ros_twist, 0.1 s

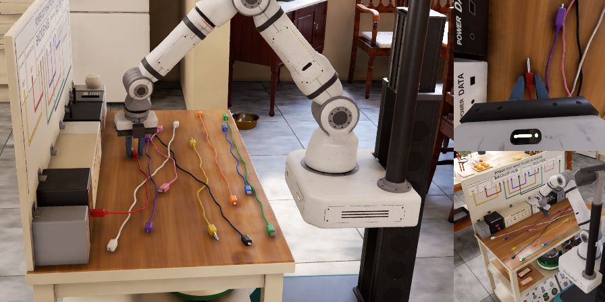R 613 -68 774, 7 -25 -97, -97 -24 -1, 22. Base. Camera 555 1654 1471, -11 -92 -37, -99 11 3

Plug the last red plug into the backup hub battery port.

twist: {linear: {x: 0.001, y: -0.005, z: -0.006}, angular: {x: 0.00, y: 0.00, z: 0.00}}
gripper: {position: 0.000}
cmd_vel: {linear: {x: 0.000, y: 0.000}, angular: {z: 0.00}}
